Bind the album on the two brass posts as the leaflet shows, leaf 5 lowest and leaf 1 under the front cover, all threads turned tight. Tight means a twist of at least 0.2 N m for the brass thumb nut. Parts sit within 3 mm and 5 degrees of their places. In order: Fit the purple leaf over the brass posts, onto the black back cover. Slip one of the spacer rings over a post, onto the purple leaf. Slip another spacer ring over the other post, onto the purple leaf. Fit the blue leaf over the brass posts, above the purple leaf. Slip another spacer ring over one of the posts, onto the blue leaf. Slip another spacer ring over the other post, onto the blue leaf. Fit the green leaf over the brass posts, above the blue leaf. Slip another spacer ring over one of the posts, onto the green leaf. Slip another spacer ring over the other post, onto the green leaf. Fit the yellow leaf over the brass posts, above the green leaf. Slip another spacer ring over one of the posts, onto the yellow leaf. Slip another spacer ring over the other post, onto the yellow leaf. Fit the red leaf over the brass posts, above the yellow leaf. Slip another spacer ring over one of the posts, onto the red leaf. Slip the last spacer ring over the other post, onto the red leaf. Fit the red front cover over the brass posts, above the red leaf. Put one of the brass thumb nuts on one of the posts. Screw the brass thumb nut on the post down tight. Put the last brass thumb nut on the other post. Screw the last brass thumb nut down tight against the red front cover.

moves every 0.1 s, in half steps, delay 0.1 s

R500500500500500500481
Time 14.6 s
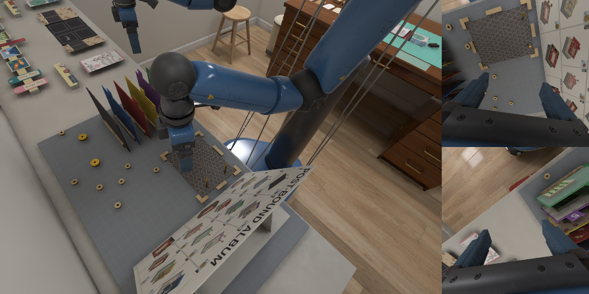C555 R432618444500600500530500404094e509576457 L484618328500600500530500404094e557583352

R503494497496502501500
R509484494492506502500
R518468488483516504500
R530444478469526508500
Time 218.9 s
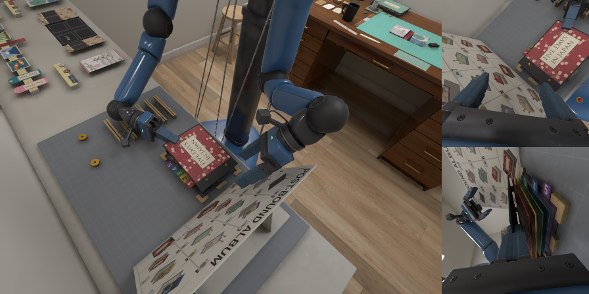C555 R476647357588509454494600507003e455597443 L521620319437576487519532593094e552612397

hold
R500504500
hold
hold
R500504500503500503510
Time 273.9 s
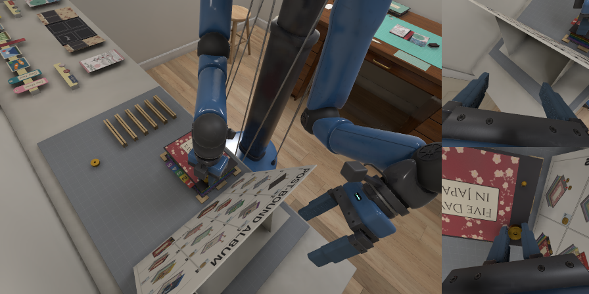C555 R501649325500600501588500452024e502593404 L549606276438574475520546587094e578609355

hold
R500500502500498500514
hold
hold
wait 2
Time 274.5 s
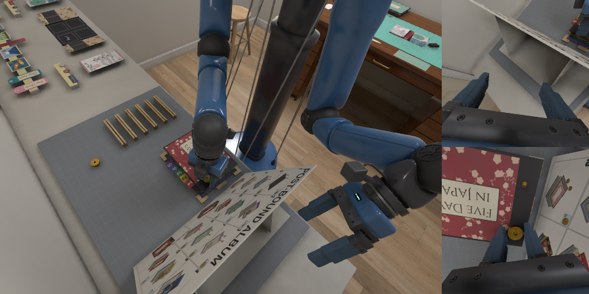C555 R501649325500600501588500453038e502593405 L549606276438574475520546587094e578609355

R500498500
hold
hold
hold
R500500500500500500477
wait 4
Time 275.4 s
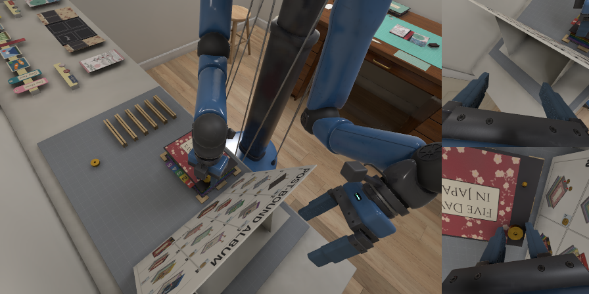C555 R501649325500600501588500453038e502593404 L549606276438574475520546587094e578609355

hold
hold
hold
R500498500500510500500
R500498500500526500500
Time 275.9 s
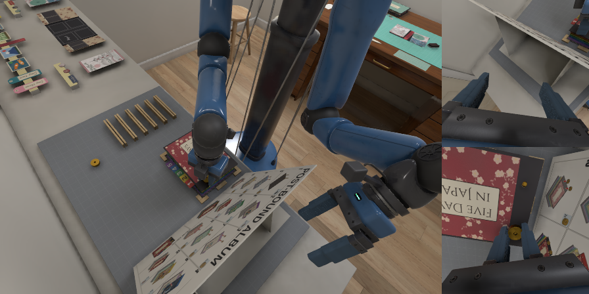C555 R501649325500600501588500453024e502593404 L549606276438574475520546587094e578609355

R500498500500540500500
R500498500500544500500
R500498500500538500500
R500498500500526500500
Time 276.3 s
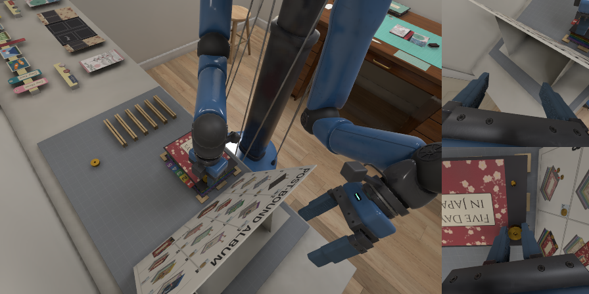C555 R501649325500600501574500433024e502593404 L549606276438574475520546587094e578609355

R500498500500518500500
R500500500500498500500
hold
hold
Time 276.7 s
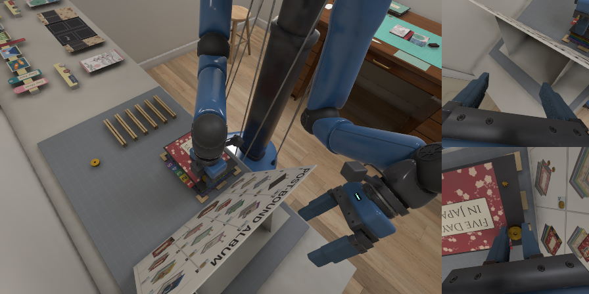C555 R501649325500600501567500426025e502593404 L549606276438574475520546587094e578609355

hold
hold
R500500502500500500519
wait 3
R500498500
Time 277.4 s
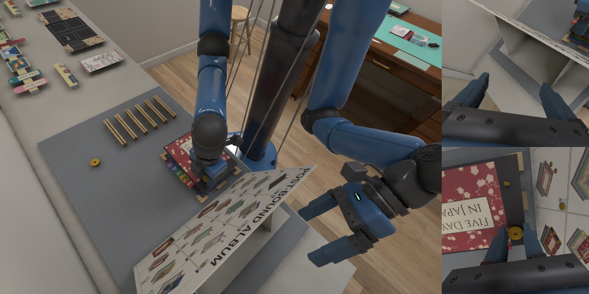C555 R501649325500600501568500427037e502593404 L549606276438574475520546587094e578609355

hold
hold
hold
R500492500 L501492496498500500500
R498484500 L502482489496500499500
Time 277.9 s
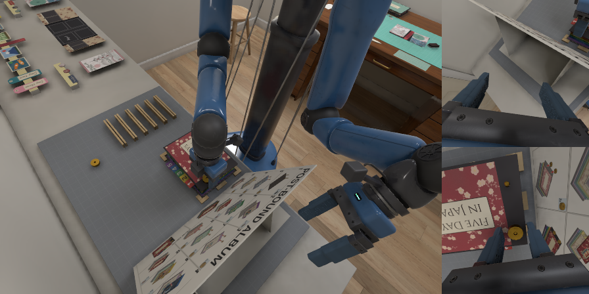C555 R501649325500600501568500427043e502593404 L549606276438574475520546587094e579609355

R486472503500498500500 L503466477491500498500
R470464505500496500500 L504452466487500499500
R445468509500494500500 L505444460485500499500
R421476515500492500500 L505446462485500497500
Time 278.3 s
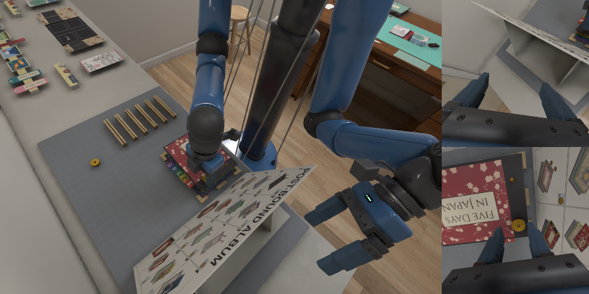C555 R498643326500600501569500428043e501593405 L550599271438573471520551584094e579607350

R410482518500488500500 L502460473489500498500
R402486520500488500500 L501476485494500499500
R399488518500488500500 L501490494
R401488518500488502500
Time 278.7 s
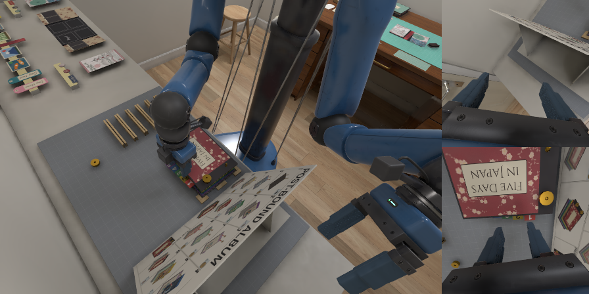C555 R475639330501600500576500435043e490594407 L550590264439571465521557579094e580604342

R402488520500488502500
R402490520500488500500
R402490520500488500500
R399488518500490502500
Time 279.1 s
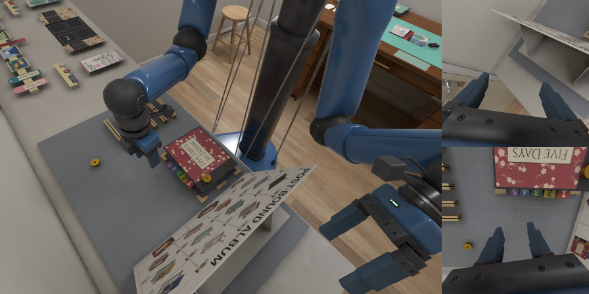C555 R453636334501600500582499442043e481592407 L550590264439571465521557579094e580604342

R399488518500490502500
R402488520500488500500
R402488520498488500500
R403488517499488502500
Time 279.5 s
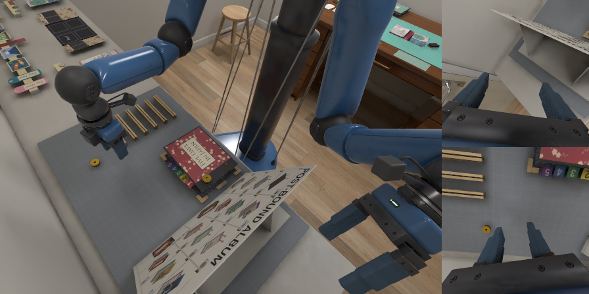C555 R434634338501600501586500449043e472588406 L550590264439571465521557579094e580604342

R412490517500490502500
R421490515500492502500
R447492511500494500500
R470494505500496500500
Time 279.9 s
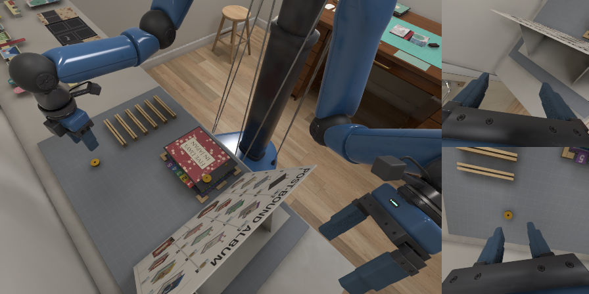C555 R414632342500600500590500456043e462581406 L550590264439571465521557579094e580604342

R488498503
hold
hold
hold
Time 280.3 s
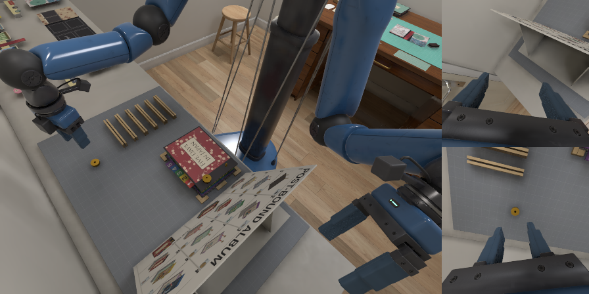C555 R410631343500600500590500457043e459579405 L550590264439571465521557579094e580604342

R500502500 L500502502
R500514500e500518502 L500514502e500516502
R500530500e500536502 L500530500e500534500
R500544500e500546502 L500544500e500544502
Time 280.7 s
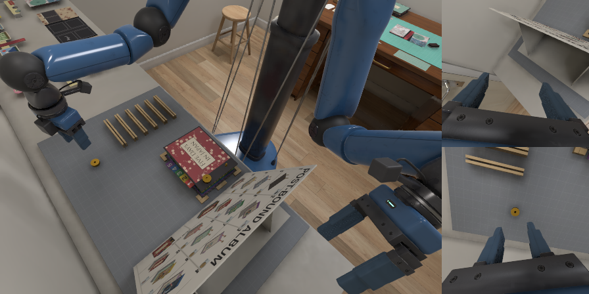C555 R410634343500600500590500457043e459580405 L550593264439571464521558579094e580605343

R500552500e500544502 L500552498e499546506
R500552500e502544501 L500552500e500544508
R500542500e500542502 L500542502e499542504
R500536500e500542500 L500536502e500540500
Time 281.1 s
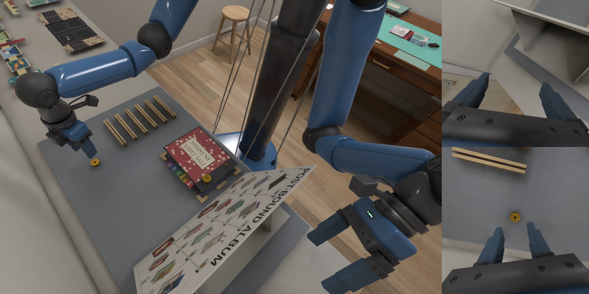C555 R410645343500600500590500457043e460590405 L550604264439571465521557579094e580615344

R500538500e500542500 L500538500e500540500
R500536500e500542500 L500536500e500540498
R500524500e500538500 L500524500e500534492
hold
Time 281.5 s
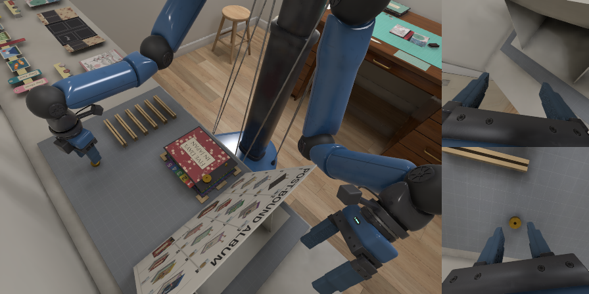C555 R410653343500600500590500457043e459599405 L550612264439571465521557579094e580624343

hold
hold
hold
hold
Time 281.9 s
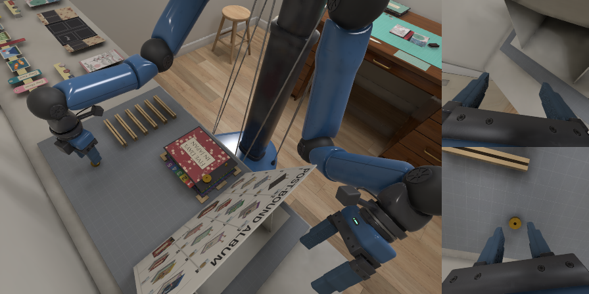C555 R410653343500600500590500457043e459602405 L550612264439571464521557579094e580626342

R500506500
R500512502
R501522504
R501530504
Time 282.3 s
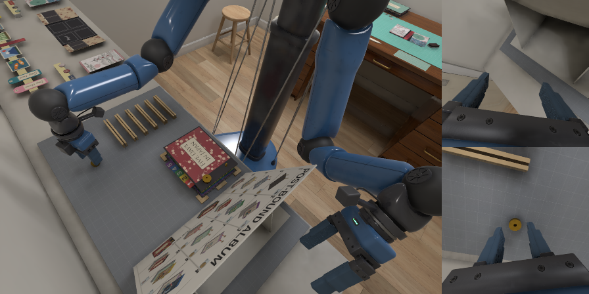C555 R410656343500600500590500457043e459602405 L550613264439571465521557579094e580626342

R500532502
R500528500
R500516500
R500506500
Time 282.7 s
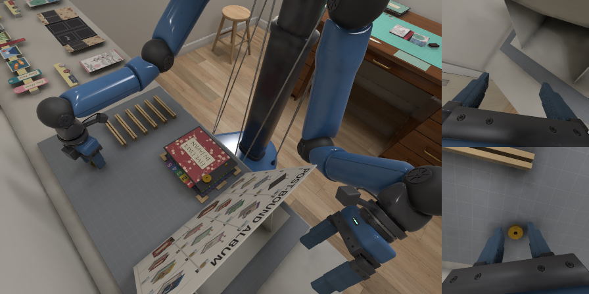C555 R410662344500600500590500457043e460602406 L550612264439571465521557579094e580626342

R500502500
hold
hold
R500500500499498502472
hold
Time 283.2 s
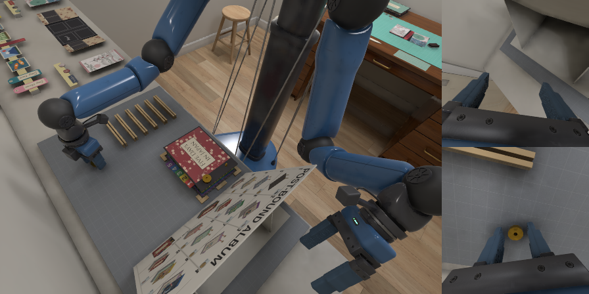C555 R410663343500600500590500457043e460603406 L550612264439571465521557579094e580626342

R502500501500500500500
hold
hold
R500500500
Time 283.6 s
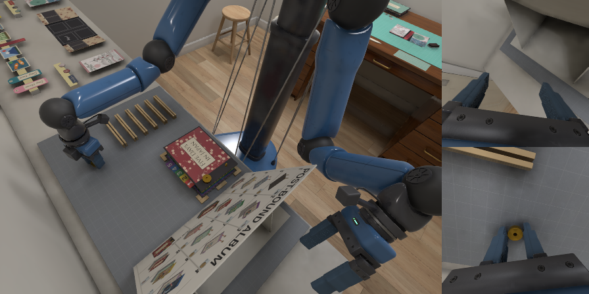C555 R410663344499600500591500458026e460603406 L550612264439571465521557579094e580626342

hold
hold
R500496500
R500490500
R500480500
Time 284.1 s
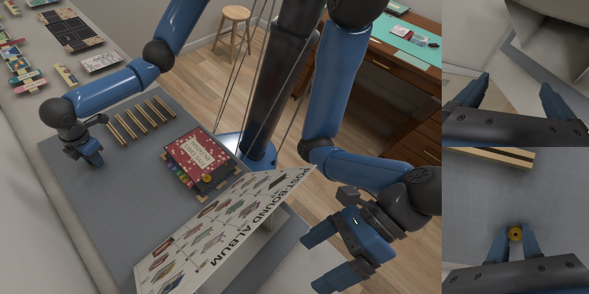C555 R410662343499600500591500458026e460603406 L550612264439571465521557579094e580626342

R500470500
R498466500
R500468500
R500478500
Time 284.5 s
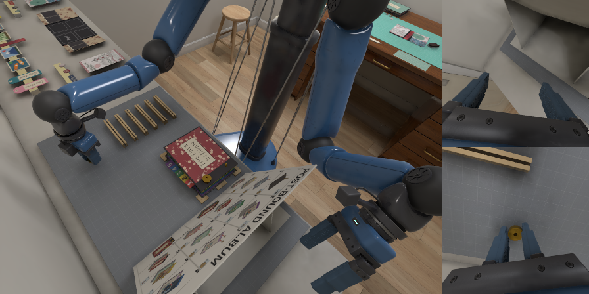C555 R410656343499600500591500458026e460603406 L550612264439571465521557579094e580626342

R500488500
hold
R500496500
hold
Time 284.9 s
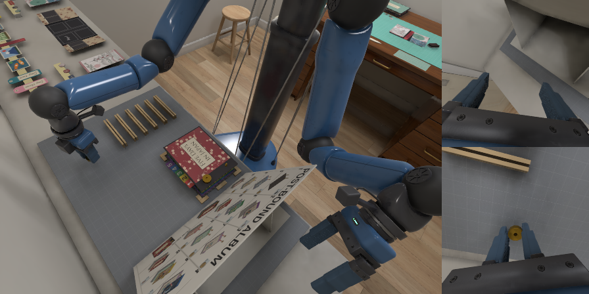C555 R410654343500600500591500458026e460602406 L550612264439571465521557579094e580626342

hold
B500499501
B497495507
B492487519
B487477533
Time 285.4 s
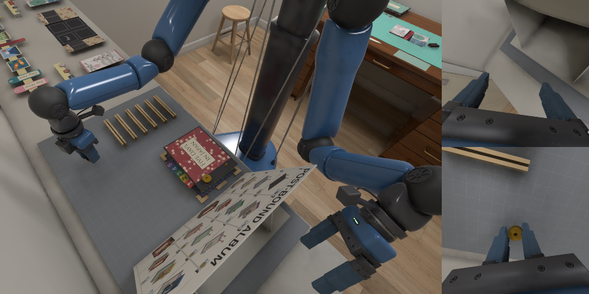C555 R410654343500600500591500458026e460602406 L551613265439571464520557579094e580626343

B483468546
B480461556
B478456563
B476453567
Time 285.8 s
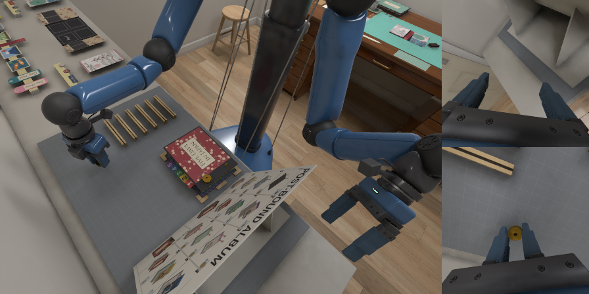C555 R420653339499600500596501471026e460602408 L570613280445571456509557581094e588626362

R498502500 B476453568
B477454568
B478456564
B480461557
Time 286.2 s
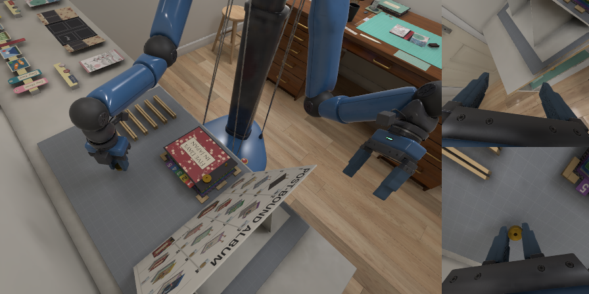C555 R436653336499600500600500492026e461602411 L595612310455571446492558581094e596626393

B483468548
B487476537
B491484523
B496493510
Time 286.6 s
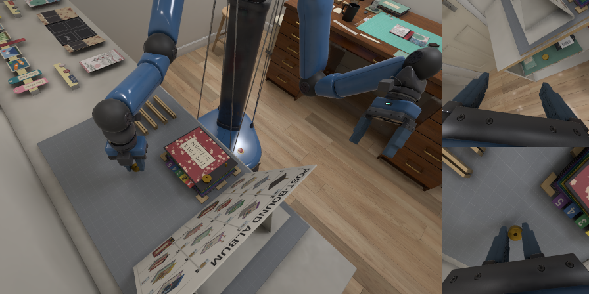C555 R447653335500600499600500507026e461602414 L608612335464571439480558579094e597626416

hold
hold
hold
hold
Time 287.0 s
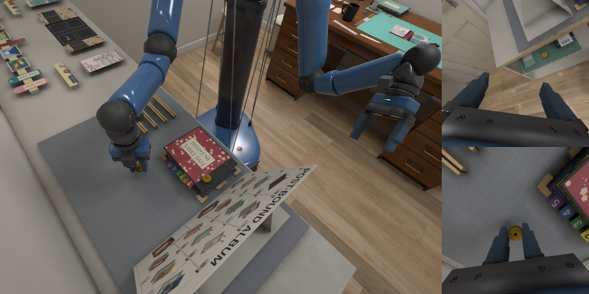C555 R449654335500600500600500509026e461602414 L610613337465571439478557579094e596626419

hold
hold
hold
hold
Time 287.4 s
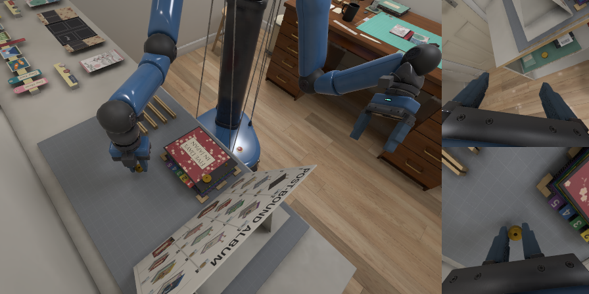C555 R449653335500600500600500509026e461602414 L610612337465571439478557579094e596626419

R508498500500492500500
R517492502500478500500
R534486504500454500500
R551480506500434500500
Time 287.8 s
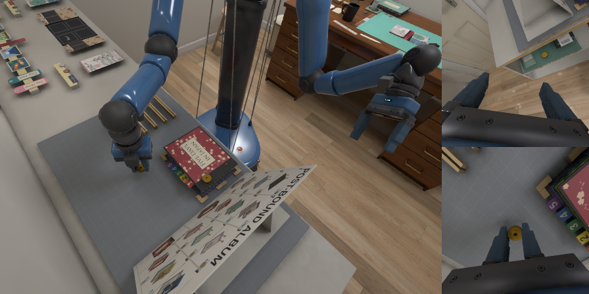C555 R451653335500600500599500517026e461603414 L610613337465571439478557579094e596626419

R566476509500418500500
R572474509500406500500
R574474509500404500500
R574474509502404500500
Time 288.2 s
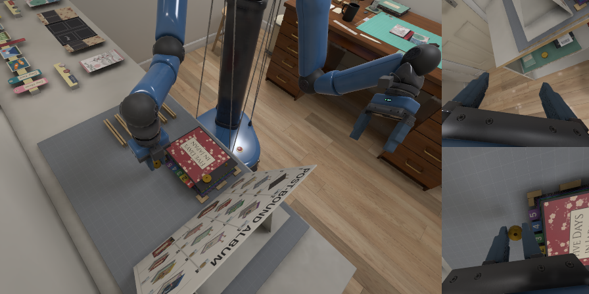C555 R466647337500600499564501577026e470605415 L610613337465571439478557579094e596626419

R572476507502402500500
R574478507500402500500
R576486508500404500500
R577494510500404500500
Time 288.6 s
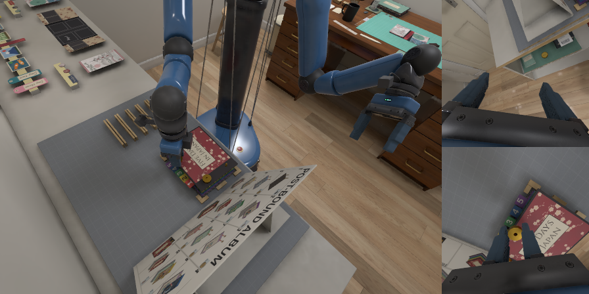C555 R481643338500600500504500600026e475605415 L610612337465571439478557579094e596626419

R576500508500402500500
R576504508500402500500
R576506508500404500500
R576506508500406500500
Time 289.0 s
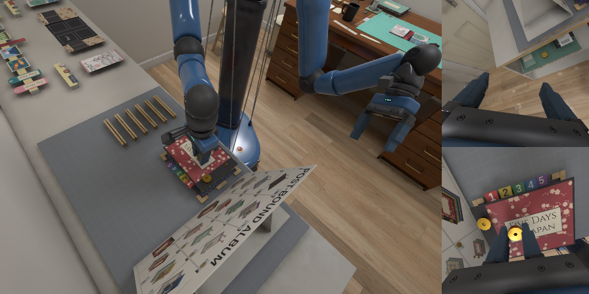C555 R498643340500600500434500575026e484604416 L610612337465571439478557579094e596626419

R570504508500412500500
R562504508500424498500
R543502506500448498500
R521500503500470500500
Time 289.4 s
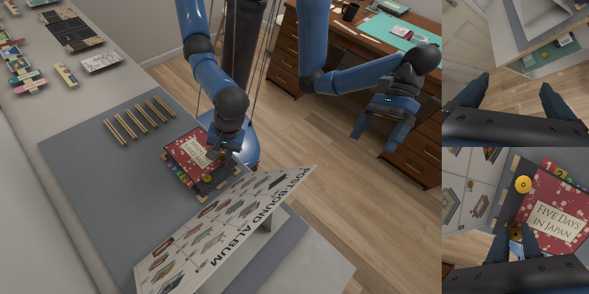C555 R514644341500600500402500519026e491602416 L610613337465571439478557579094e596626419

R508500500
R502500500500496500500
hold
hold
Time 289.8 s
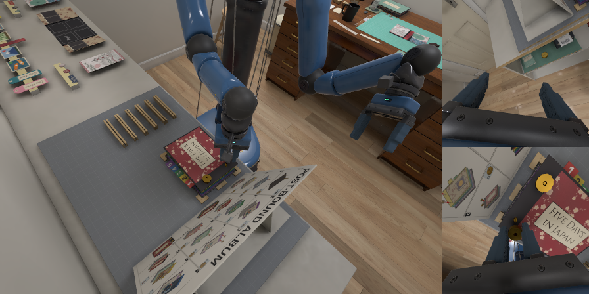C555 R517644342500600500400500505026e493601416 L610612337465571439478557579094e596626419

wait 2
R500500498
R499500496
R498500492
R498502490
